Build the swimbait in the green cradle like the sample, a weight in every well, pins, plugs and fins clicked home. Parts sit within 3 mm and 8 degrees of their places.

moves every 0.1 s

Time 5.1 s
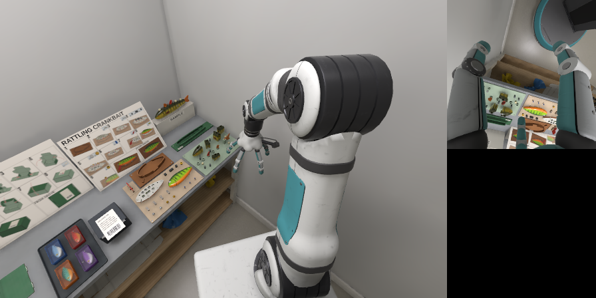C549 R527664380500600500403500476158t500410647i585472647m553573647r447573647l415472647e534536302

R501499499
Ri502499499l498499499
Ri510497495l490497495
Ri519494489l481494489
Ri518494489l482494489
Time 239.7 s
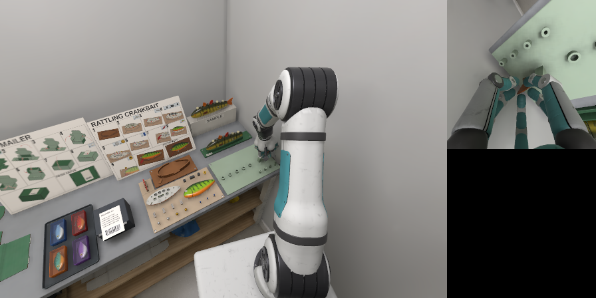C549 R556690407524596514451500587024t500480647i518494647m512516646r488516647l481494647e539554330

R501504499
hold
hold
Rt500502500i498500500m499499500r501499500l502501500
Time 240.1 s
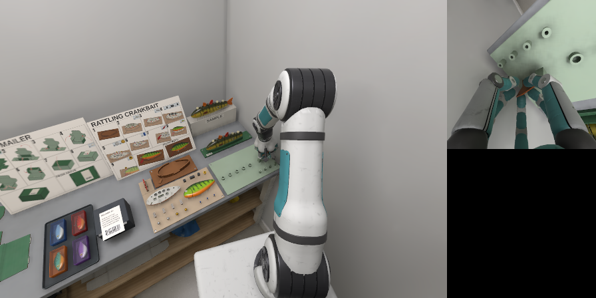C549 R556692407524596514451500587024t500480647i518494647m512516646r488516647l481494647e539555331

Rt500506500i495501500m497496500r503496500l505502500
Ri495502500
Rt500506500i495502500m497496500r503496500l505502500
Rt500506500i495502500m497496500r503496500l505502500
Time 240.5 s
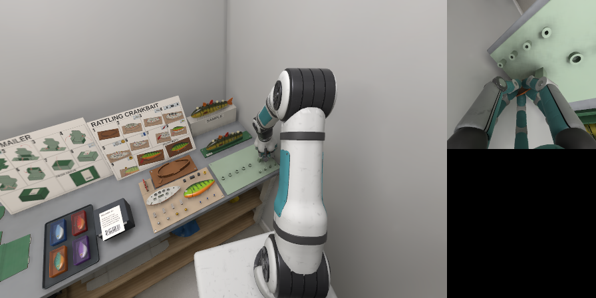C549 R556692407524596514451500587013t500487647i513496647m509513647r491512647l486496647e539555331

Rt500506500i495502500m497496500r503496500l504501500
Rt500506499i494502499m500500499r501499499l501500499
Rt500507499i492503500r500500499
Ri491503501
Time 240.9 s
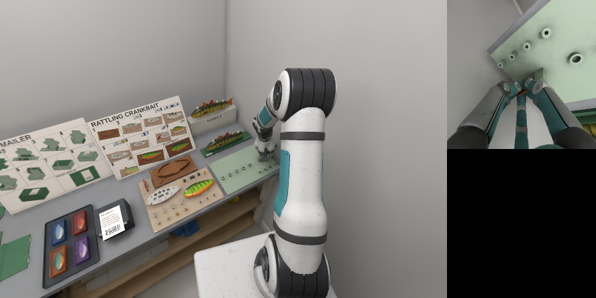C549 R556692407524596514451500587010t500492648i511497650m509513647r491513647l486496647e539555331

R500500500t500504497i493502495m496494497r504494497l507502497
Rt500504496i493502493m495493497r505493497l508502497
R500499500
R500499500
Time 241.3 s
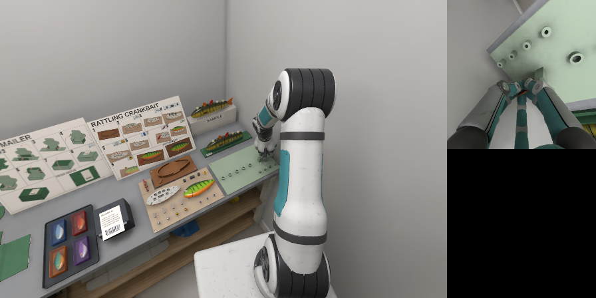C549 R556692407524596514451500587007t500492647i511497649m507511647r493511647l488496647e539555331

R499499500i494503496
R499499500i494503496
Rl505502497
R500499500t500503498
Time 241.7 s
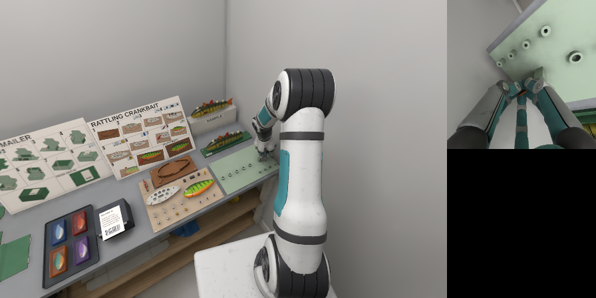C549 R556692407524596514451500587007t500492647i511496648m507511646r493511647l488496647e539555331

hold
Ri494504496
Rr503495497
Ri495504496
R500497499
R500487499l504503498
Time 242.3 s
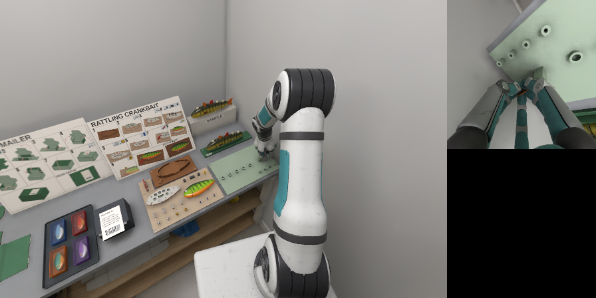C549 R556691408524596514451500587007t500491647i511496648m508510646r493511647l489496647e539555331

R499474499
R497461501
R495454505500501500500t500503498
R488456513i495504497l504503497
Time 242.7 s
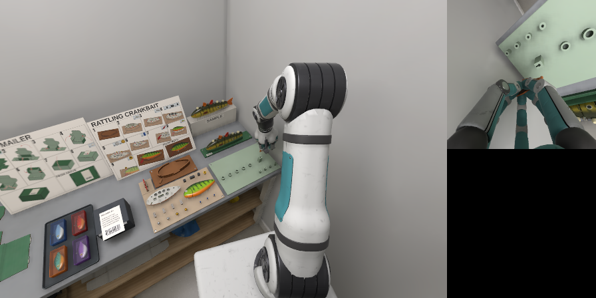C549 R555679408524596514452499587007t500491646i511496648m507511647r493511647l488496647e538548323

R481464521500501499500
R474480532
R471497542501501499500
R472511548
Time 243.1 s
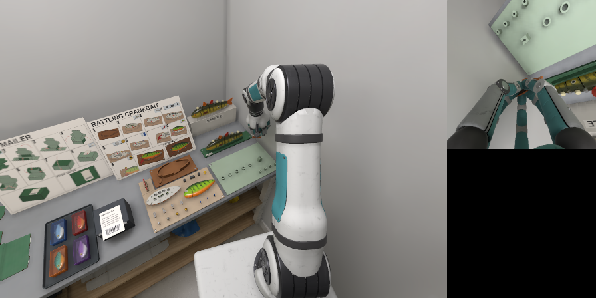C549 R546667420526596514453500588007t500491646i511496648m507511647r493511647l488496646e533552328

R475520549501501500500i496504497
R479526548501501500500
R484528545502501500500l503503498
R490526534
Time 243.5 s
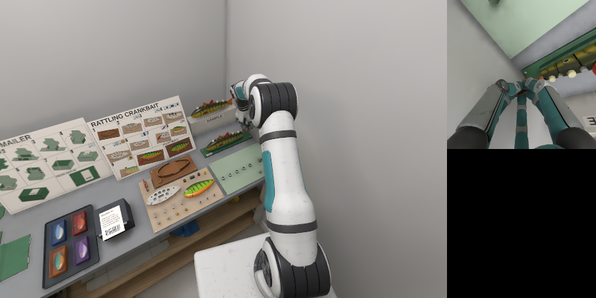C549 R535678444527595514455500589007t500491646i511497647m507511647r493511647l488496646e528572344

R496520522502500499500
R500510511
R501503503501500500500
hold
